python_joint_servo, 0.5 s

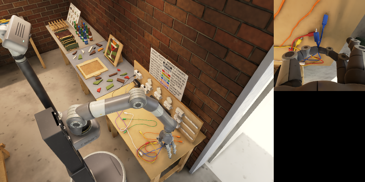R joints 27 67 -1 81 -25 44 55, 558 -311 901, -16 -11 -98, 14 -99 8, 0, tips 0 -15 159, 30 95 176, 0 4 161, -30 96 176. Torso joints 986. Base. Camera 19 -713 2280, 38 56 -74, 83 -56 0
arm.servo_j([0.463, 1.171, -0.024, 1.418, -0.441, 0.773, 0.961])
arm.gripper.move(0.000)
arm.move_thumb(0.000, -0.015, 0.159)
arm.move_index(0.030, 0.095, 0.176)
arm.move_middle(0.000, 0.004, 0.161)
arm.move_ring(-0.030, 0.096, 0.176)
torso.move(0.986)
base.move(0.000, 0.000, 0.000)

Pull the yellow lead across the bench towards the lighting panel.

arm.servo_j([0.451, 1.199, -0.022, 1.346, -0.443, 0.822, 0.945])
arm.move_thumb(0.000, 0.002, 0.148)
arm.move_middle(0.000, -0.021, 0.142)
arm.move_ring(-0.030, 0.095, 0.176)
